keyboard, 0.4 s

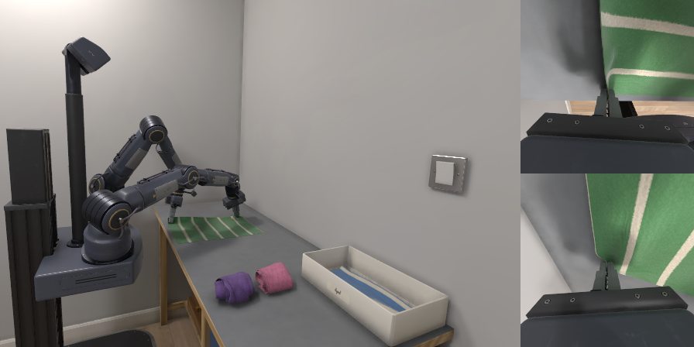R -108 447 1550, 13 89 43, -81 35 -48, 2. L -417 448 1404, -15 97 -20, 45 -11 -89, 2. Base. Camera 1231, 1 14 99, 100 -4 0

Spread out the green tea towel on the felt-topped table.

R> d7 r4 w5 i1 l1 z40 L> a4 w8 i3 j1 z40
